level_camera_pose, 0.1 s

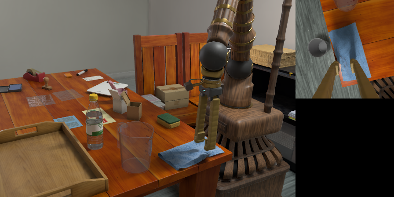R 224 527 954, 0 100 0, -44 0 90, 40. Camera 1350, 1 36 93, 100 -3 0
R556632489500600500456500590040

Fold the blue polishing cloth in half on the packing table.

R556630490500600500470500595040
